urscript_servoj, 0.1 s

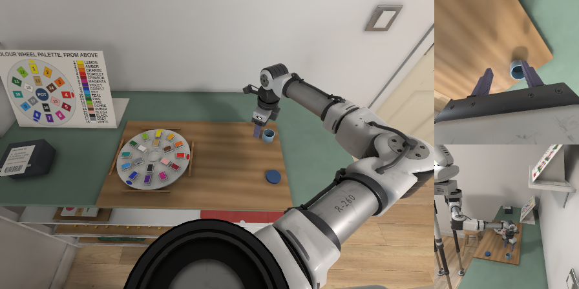R joints 71 91 -99 92 91 -80 -31, 735 -232 85, 0 1 -100, 79 -62 0, 62. Torso joints 687. Base. Head -7 53. Camera 243 -9 670, 60 -7 -80, -12 -99 0
servoj([1.2376, 1.5866, -1.7355, 1.6076, 1.5873, -1.3995, -0.5397])
rq_move(112)
set_torso([0.687])
set_base([0.000, 0.000, 0.0000])
set_head([-0.1207, 0.9261])

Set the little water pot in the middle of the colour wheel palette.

servoj([1.2537, 1.5844, -1.7500, 1.5420, 1.5922, -1.3876, -0.6212])
set_torso([0.685])
